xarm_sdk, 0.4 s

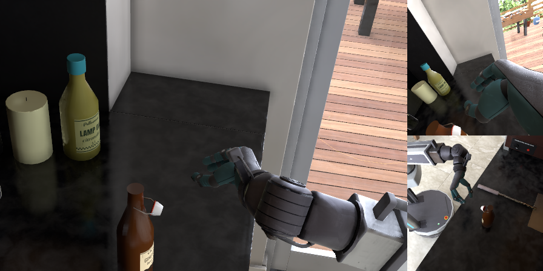R 424 -507 1174, 36 -77 -52, -90 -43 1, 30, tips 16 25 120, 21 68 122, 4 71 122, -12 74 120, -28 76 107. Camera 918 87 1815, -51 -63 -59, -81 59 7
arm.set_servo_cartesian([423.8, -507.2, 1174.1, 179.3, -58.3, -63.9])
arm.set_gripper_position(274)
arm.move_thumb(15.6, 24.7, 120.5)
arm.move_index(20.6, 68.0, 122.4)
arm.move_middle(4.1, 71.5, 122.1)
arm.move_ring(-12.4, 74.3, 119.8)
arm.move_little(-27.8, 76.4, 107.4)

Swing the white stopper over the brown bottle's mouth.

arm.set_servo_cartesian([433.8, -493.8, 1119.2, 188.1, -48.6, -61.6])
arm.set_gripper_position(352)
arm.move_thumb(14.6, 20.7, 122.5)
arm.move_index(21.2, 74.3, 123.2)
arm.move_middle(4.1, 73.8, 123.0)
arm.move_ring(-12.4, 74.1, 119.8)
arm.move_little(-27.8, 76.3, 107.8)
